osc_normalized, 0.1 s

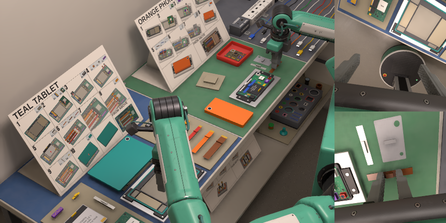R 379 -582 17, 1 0 -100, -26 -97 0, 22. L 511 246 227, 0 0 -100, 0 -100 0, 110. Base. Camera 137 1173 1318, 28 -70 -66, -94 -34 -4

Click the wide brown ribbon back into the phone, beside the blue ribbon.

[0.001, 0.003, -0.002, 0.000, 0.000, 0.000, 1.00, 0.000, 0.000, 0.000, 0.000, 0.000, 0.000, -1.00, 0.000, 0.000, 0.000]
